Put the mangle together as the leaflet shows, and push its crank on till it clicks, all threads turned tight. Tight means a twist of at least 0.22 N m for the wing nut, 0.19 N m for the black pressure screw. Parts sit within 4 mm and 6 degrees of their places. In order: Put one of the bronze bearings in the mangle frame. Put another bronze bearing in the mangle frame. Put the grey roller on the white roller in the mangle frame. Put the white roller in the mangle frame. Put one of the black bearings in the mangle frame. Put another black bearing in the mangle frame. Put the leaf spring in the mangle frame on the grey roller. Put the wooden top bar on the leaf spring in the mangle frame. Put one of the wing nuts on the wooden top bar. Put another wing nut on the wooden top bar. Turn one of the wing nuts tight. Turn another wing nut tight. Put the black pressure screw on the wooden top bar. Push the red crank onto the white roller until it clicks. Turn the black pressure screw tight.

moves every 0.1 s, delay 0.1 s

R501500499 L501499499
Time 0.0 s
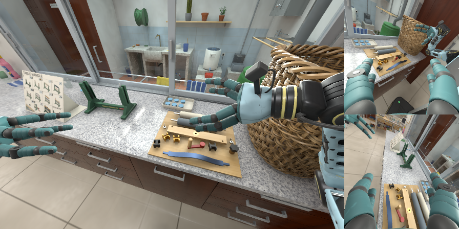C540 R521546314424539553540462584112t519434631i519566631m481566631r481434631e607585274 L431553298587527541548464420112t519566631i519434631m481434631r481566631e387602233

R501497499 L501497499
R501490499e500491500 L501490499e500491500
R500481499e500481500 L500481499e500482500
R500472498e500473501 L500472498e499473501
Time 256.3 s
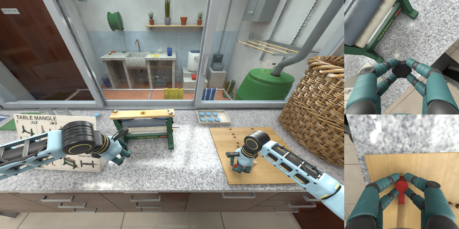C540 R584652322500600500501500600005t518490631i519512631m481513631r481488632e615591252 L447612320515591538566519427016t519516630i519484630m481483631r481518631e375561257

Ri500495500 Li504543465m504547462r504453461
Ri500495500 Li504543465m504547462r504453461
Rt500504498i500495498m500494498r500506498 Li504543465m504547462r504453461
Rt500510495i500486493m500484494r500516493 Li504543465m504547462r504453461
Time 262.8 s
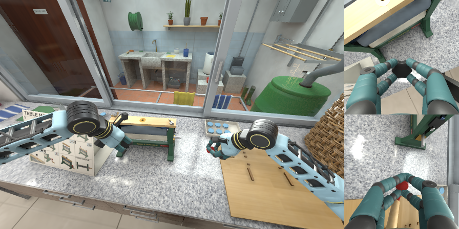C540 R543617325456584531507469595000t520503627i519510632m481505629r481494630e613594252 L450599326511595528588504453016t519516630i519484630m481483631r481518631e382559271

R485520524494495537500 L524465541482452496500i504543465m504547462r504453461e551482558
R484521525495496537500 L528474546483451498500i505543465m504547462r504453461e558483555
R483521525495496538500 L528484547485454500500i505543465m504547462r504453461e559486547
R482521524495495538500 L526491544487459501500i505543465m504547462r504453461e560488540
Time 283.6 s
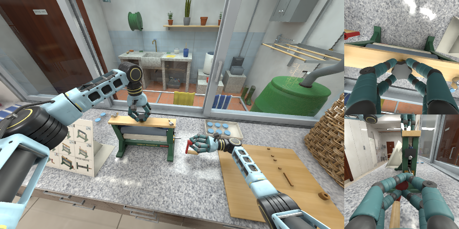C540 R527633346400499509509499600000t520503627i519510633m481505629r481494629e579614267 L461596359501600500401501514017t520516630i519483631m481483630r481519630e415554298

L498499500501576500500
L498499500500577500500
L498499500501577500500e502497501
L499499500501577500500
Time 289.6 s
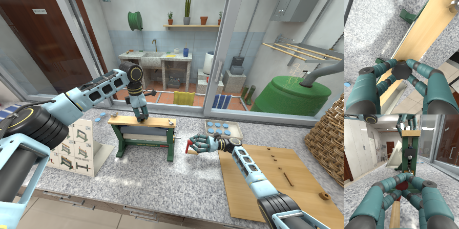C540 R527633346400499509509499600000t520503627i519510633m481505629r481494629e579614266 L461596359500600499525499403017t519517629i519483629m481483630r481519630e416554298

L497498499501578499500
L497498499501578499500
L497498499501578499500
L497498499500578499500
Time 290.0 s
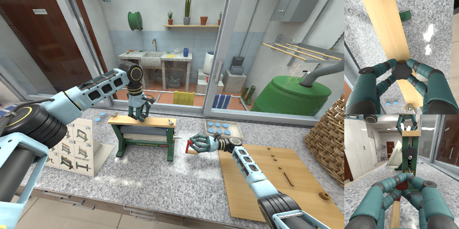C540 R527633346400499509509499600000t520503627i519510633m481505629r481494629e579614267 L461596359500600500443500418018t519517629i519483629m481483630r481518630e415553298

L497498500500578499500
L497498500500578499500e502498500
L497498500500577499500
L498498500500577499500
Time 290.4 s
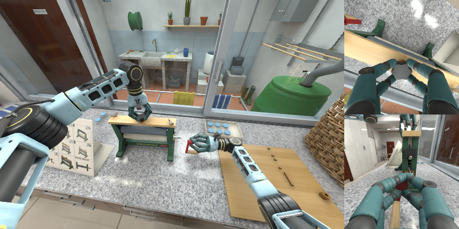C540 R527633346400499509509499600000t520503627i519510633m481505629r481494629e580614267 L461596359501600500400501501018t519516629i519483630m481483630r481518630e416553298

L498498500500578499500
L498498500501578499500e502498501
Re498496503 L498498500501578499500
L498498500501578500500t499474486i501541471m501541470r501458470
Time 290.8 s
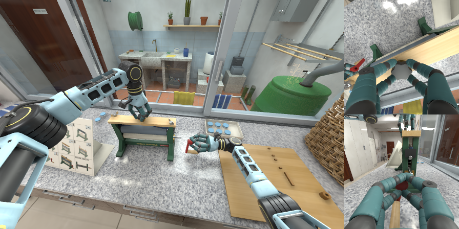C540 R527633346400499509509499600000t520503627i519510633m481505629r481494629e580614267 L461596359501600500428501570017t519516628i519483630m481483630r481518630e416553298

L498498500501578500500
L499498500501578500500
L499498500501576500500t500480491i501533480m501534480r501466480
L499498499501566500500t500493497i500512495m500513495r500487495
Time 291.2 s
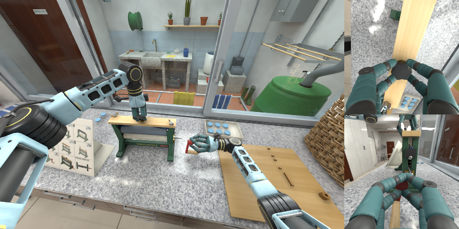C540 R527633346400499509509499600000t520503627i519510633m481505629r481494629e580614267 L461597359501600500516500599018t519516629i519483630m481482630r481518630e416554298

L499498499501552500500t500501500i500499500m500499500r500501500
L499498499500533500500t500503500i500497500m500497500r500503500
Lt500505500i500496500m500496500r500505500
Lt500508501i500493500m500493500r500507500
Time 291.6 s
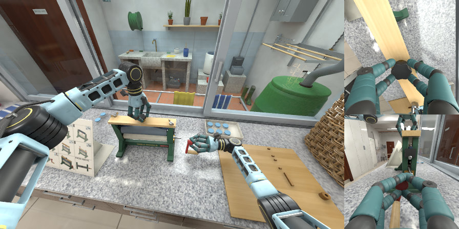C540 R527633346400499509509499600000t520503627i519510633m481505629r481494629e580614267 L461596359501600499550500587025t519519629i519479630m481479630r481522630e416554298

Lt500508502i500492501m500492501r500507501
Li500494501r500505501
Li500497501m500497501r500502501
hold
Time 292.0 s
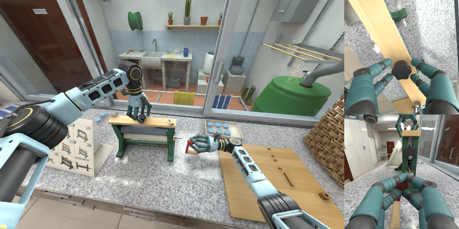C540 R527633346400499509509499600000t520503627i519510633m481505629r481494629e580614267 L461596359501600499551500586039t519527631i519472631m481472631r481528631e416554298

hold
L499499498500489500500
L499500499500476500500e501496500
L499500499500456500500
L500499499500440500500t499501500
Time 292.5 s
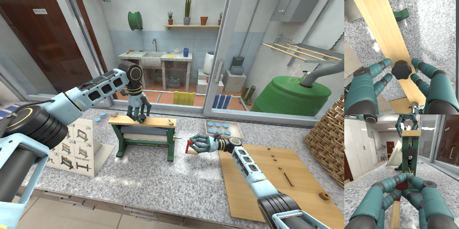C540 R527634346400499509509499600000t520503627i519510633m481505629r481494629e580614267 L461597359501600499538500593039t519527631i519472631m481472631r481528631e416553298

L500499498499430500500
L500499498499425500500
L500500498499423500500e503500501
Re500502501 L500499498499422501500
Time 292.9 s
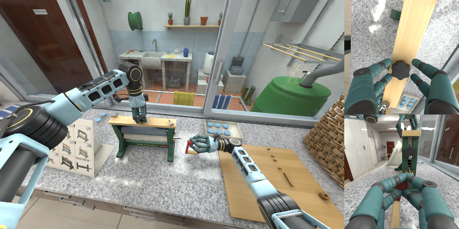C540 R527634346400499509509499600000t520503627i519510633m481505629r481494629e580614267 L461597359501600499463501593040t518528631i519472631m481472631r481528631e416554298

L499499498499422501500
L499498499499422501500
L499500498499423500500
L500500499500423500500
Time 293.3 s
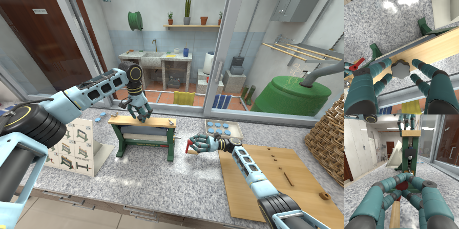C540 R527633346400499509509499600000t520503627i519510633m481505629r481494629e580614267 L461596359501600499405501531040t518528631i519472631m481472631r481528631e416553298

L500500499500422500500
L500499498499422500500
L500499498499422500500e502501500
L499499498499422500500
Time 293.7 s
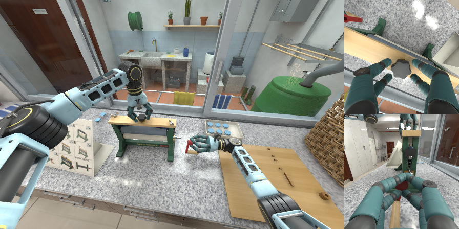C540 R527633346400499509509499600000t520503627i519510633m481505629r481494629e580614267 L461596359501600500415501447040t518528631i519472631m481472631r481528631e416554298

L499499498499422501500
L499499498499422500500e502500501
L500500498500423500500
L500500499500423500500
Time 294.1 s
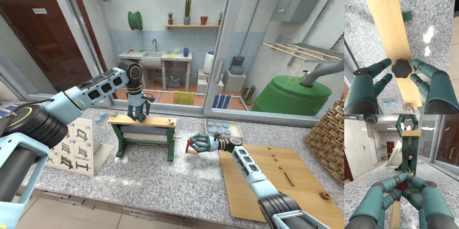C540 R527633346400499509509499600000t520503627i519510633m481505629r481494629e580614266 L461595359501600499487499401040t518528631i519472631m481472631r481528631e416553298

L500500498500423501500e502499501
L499499498499422500500
L499499498499422500500
L499499498499423500500e502499501
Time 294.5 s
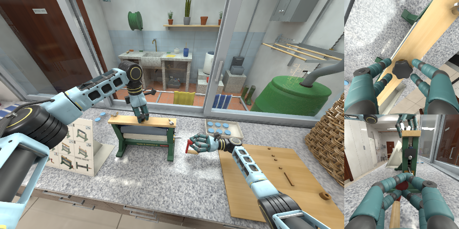C540 R527633346400499509509499600000t520503627i519510633m481505629r481494629e580614267 L461596359501600500567499426040t518528631i519472631m481472631r481528631e416554298

L500499499500428501500
L500499499500437501500t500495500i500506500m500506500r500494500
L500499498500455500500t500489500i500512500m500512500r500488500
L500500498500474500500t500489500i500512500m500512500r500488500
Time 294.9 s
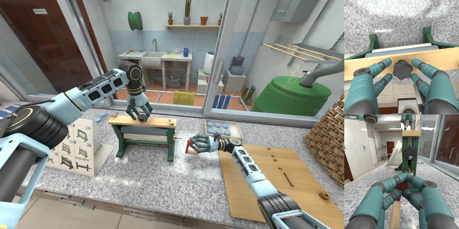C540 R527633346400499509509499600000t520503627i519510633m481505629r481494629e580614267 L461596359501600500600499500032t518524631i519476631m481476631r481524631e416554298

Lt500494500i500505500m500505500r500495500
L499500499500496500500t500494497i500512495m500512495r500486495
Lt500484492i500527486m500528485r500472485
Lt500479489i500533481m500534480r500466480
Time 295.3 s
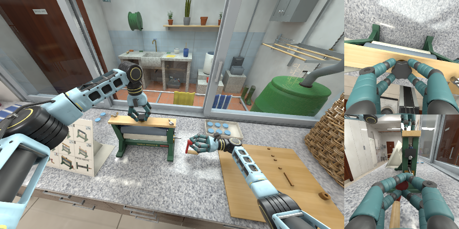C540 R527633346400499509509499600000t520503627i519510633m481505629r481494629e580614267 L461596359501600499599499510020t518519630i519482630m481482631r481519631e416555298

Lt500479489i500533480m500534479r500465478
Lt500477488i500536477m500537476r500461475
Lt500474486i500539473m500540472r500458471
Lt500473485i500541470m500542469r500457468
hold
L499498499500502500500
L499498499501512500500
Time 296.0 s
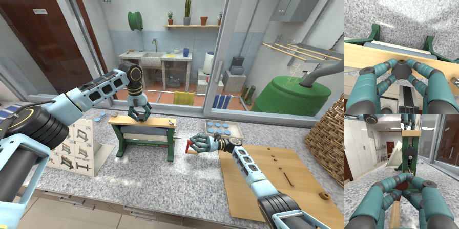C540 R527633346400499509509499600000t520503627i519510633m481505629r481494629e580614267 L461597359501600499599499510018t519517629i519483630m481483630r481518630e416555298

L499498499501525500500
L499498499501544499500
L499498499501561499500e501497500
L498498499501572499500
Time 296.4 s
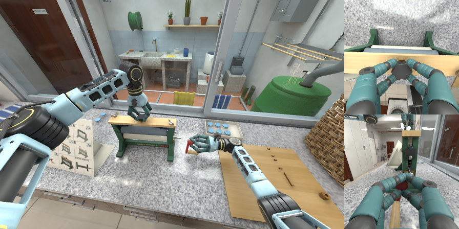C540 R527633346400499509509499600000t520503627i519510633m481505629r481494629e580614267 L461597359501600499598499480017t519517629i519483630m481483630r481518630e416555298

L498498499501577499500
L498498499501578499500
L498498499501578499500
L498498499501578499500e501499499
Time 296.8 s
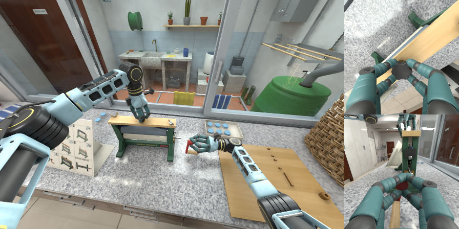C540 R527634346400499509509499600000t520503627i519510633m481505629r481494629e579614267 L461597359501600499550499414018t519517629i519483630m481483630r481518630e416555298

Re499500502 L498498499501578499500
L498498499501579499500
L498498499501579499500
L497498499501579499500
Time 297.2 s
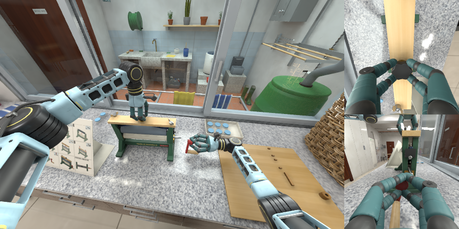C540 R527633346400499509509499600000t520503627i519510633m481505629r481494629e579614267 L461596359500600499466500406018t519517629i519483630m481483630r481518630e416554298

L497498499501579499500
L497498499500578499500e502497501
L497498500500577499500
L498498500500570499500
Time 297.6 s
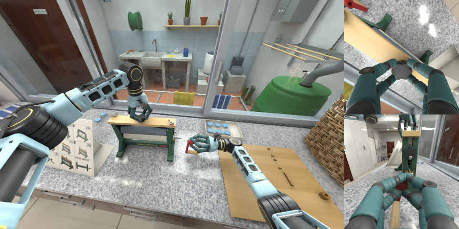C540 R527634346400499509509499600000t520503627i519510633m481505629r481494629e579614267 L461597359501600500406500466018t519517629i519483630m481483630r481518630e415554298

L498498500501561499500
L498498500501551499500t499474486r501457468
L498498500500542500500
L498498500500533500500
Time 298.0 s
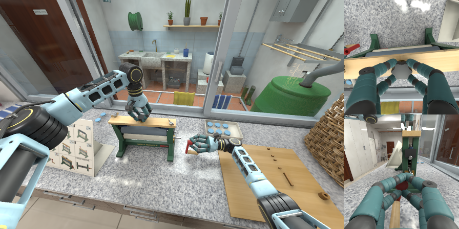C540 R527634346400499509509499600000t520503627i519510633m481505629r481494629e579614267 L461597359501600500405501531018t519517629i519483630m481483630r481518630e416555298

L498498500500526500500
hold
L498498500500509500500
hold
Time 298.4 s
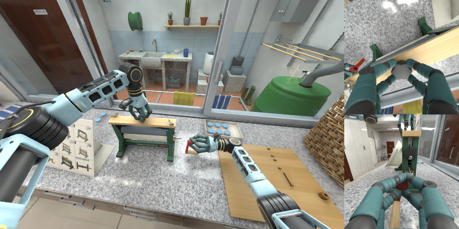C540 R527634346400499509509499600000t520503627i519510633m481505629r481494629e579614267 L461597359501600500416501555017t519516628i519483630m481483630r481518630e416555298

hold
Lt499476487i501542469m501542469r501457467
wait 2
R498499501501500499500
R497499503503500498500
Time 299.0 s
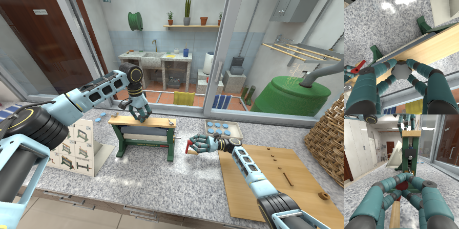C540 R527634346400499509509499600000t520503627i519510633m481505629r481494629e579614268 L461597359501600500417501556017t519516628i519483630m481483630r481518630e416555298

R494500507506500496500
R491500511508500495500 Li501542469m501542469r501457467
R489499514510501494500 Li501542469m501542469r501457467
R488500515511501493500 Li501542469m501542469r501457467
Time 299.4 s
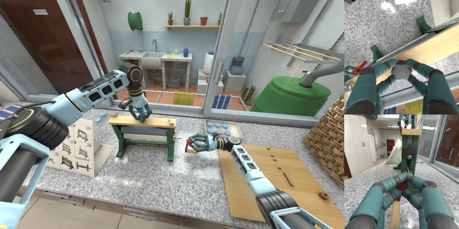C540 R525634349400503509508492599000t520503627i519510633m481505629r481494629e578612271 L461597359501600500417501556017t519516628i519483630m481483630r481518630e416555298

R488499514510501494500 Li501542469m501542469r501457467
R488500512509500495500 Li501542469m501542469r501457467
R489499508506500496500 Li501542469m501542469r501457467
R491499504 Li501542469m501542469r501457467
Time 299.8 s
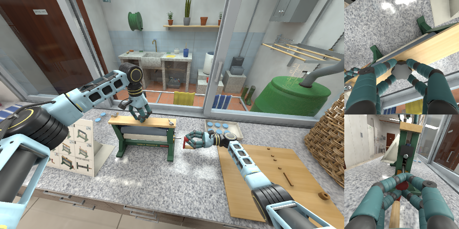C540 R521634354401508510508481598000t520503627i519510633m481505629r481494629e576611274 L461597359501600500417501556017t519516628i519483630m481483630r481518630e416555298

Li501542469m501542469r501457467
Li501542469m501542470r501457468
Lt499476488i501542469m501542470r501457468
Li501542469m501542470r501457468
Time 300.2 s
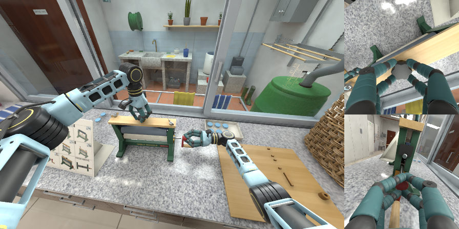C540 R520634354401509510508479597000t520503627i519510633m481505629r481494630e575611274 L461597359501600500417501556017t519516629i519483630m481483630r481518630e416555298

Li501542469m502542470r501457468
R499499499 Li502542469m502542470r501457468
Li502542469m502542470r502457468
Li502542469m502542469r502457467
Li502542469m502542469r502457467
Li502542469m502542469r502457467
R498499499 Li502542469m502542469r502457467
Li502542469m502542469r502457467
Li502542469m502542469r502457467
Li502542468m502542469r502457467
Li502542468m502542469r502457467
Li502542468m502542469r502457467
Li502542468m502542469r502457467
R498499499 Li502542468m502542469r502457467
R497499499501500499500 Li502542468m502542469r502457467
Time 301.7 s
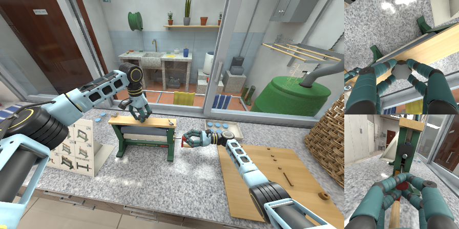C540 R519634355401509510508479597000t520503627i519510633m481505629r481494630e575611274 L461597359501600500417501556017t519516629i519483630m481483630r481518630e416555298

R494498499 Li502542468m502542469r502457467
R492498499 Li502542468m502542469r502457467
R491498499501500499500 Li502542468m502542469r502457467
R492499500 Li502542468m502542469r502457467
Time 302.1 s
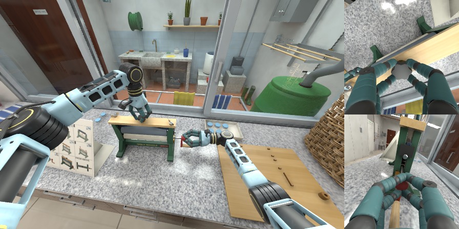C540 R517634354401510510507478597000t520503627i519510633m481505629r481494630e575611274 L461597359501600500417501556017t519516629i519483630m481483630r481518630e416555298

R494499500 Li502542468m502542469r502457467
Li502542468m502542469r502457467
R497499499 Li502542468m502542469r502457467
Li502542468m502542469r502457467
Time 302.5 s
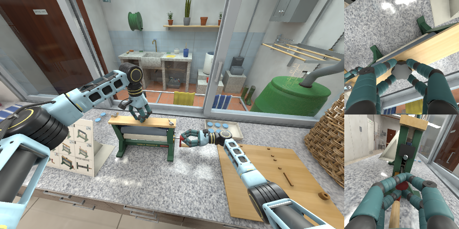C540 R516634355401511510507477597000t520503627i519510633m481505629r481494630e574611274 L461597359501600500417501556017t519516629i519483630m481483630r481518630e416555298

Li502542468m502542469r502457467
Li502542468m502542469r502457467
Li502542468m502542469r502457467
Li502542468m502542469r502457467
Lt498477489i502542468m502542469r502457467
R497499499 Li502542468m502542469r502457467
R494499500 Li502542468m502542469r502457467
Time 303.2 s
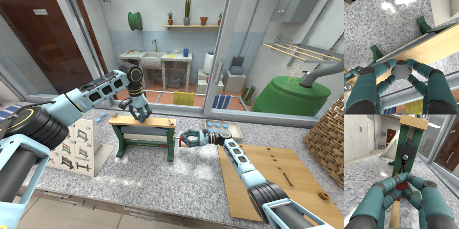C540 R516634355401511510507477597000t520503627i519510633m481505629r481494630e574611274 L461597359501600500417501556018t518517629i519483630m481483630r481518630e416555298

R490499500 Li502542468m502542469r502457467
R488499500 Li502542468m502542469r502457467
R487499500 Li502542468m502542469r502457467
R487499500 Lt499476488i502542468m502542469r502457467
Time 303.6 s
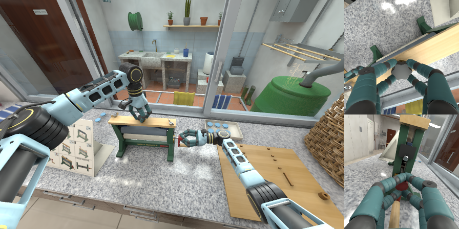C540 R513634355401511510507477597000t520503627i519511633m481505629r481494629e572611275 L460597359501600500417501556018t518517629i519483630m481483630r481518630e415555298

R486499500 Li502542468m502542469r502456467
R486499500 Li502542468m502541469r502456467
R487499500500500500500 Li502542468m502541469r502456467
Li502542468m502541469r502456467
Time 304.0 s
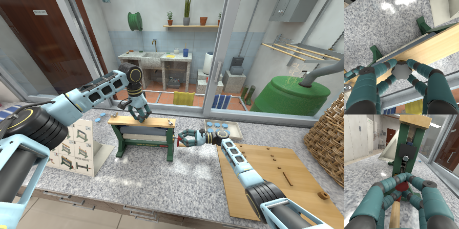C540 R512634355401511510508478597000t520503627i519511633m481505629r481495629e571611275 L460597359500600500417500556018t518517629i519483630m481483630r481518630e415555298

R489498500 Li502542468m502541469r502456467
Li502542468m502541469r502456467
Li502542468m502541469r502456467
Li502542468m502541469r502456467
R490498500 Li502542468m502541469r502456467
R492498499 Li502542468m502541469r502456467
R495498499 Li502542468m502541469r502456467
R499498499 Li502542468m502542469r502456467
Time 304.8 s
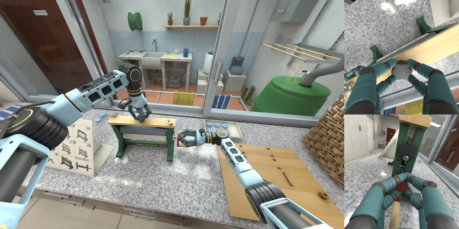C540 R512634355401512510508478597000t520503627i519511633m481505629r481495629e571612275 L460597359500600500417501556018t518517629i519483630m481483630r481518630e414555298

R502498499 Li502542468m502542469r502456467
R504498498 Li502542468m502542469r502456467
R505498498 Li502542468m502542469r502457467
Li502542468m502542469r502457467
